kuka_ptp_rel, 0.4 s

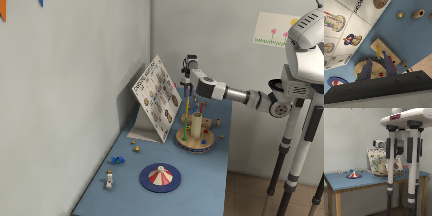R joints -12 100 92 87 81 93 -38, 719 -283 993, 0 9 -100, -61 -79 -7, 34. Torso joints 678. Base. Camera 508 1432 1912, 18 -84 -51, -97 -23 3

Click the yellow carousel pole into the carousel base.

PTP_REL {A1 -0.30, A2 -2.73, A3 2.75, A4 0.81, A5 2.63, A6 -2.96, A7 -0.31}
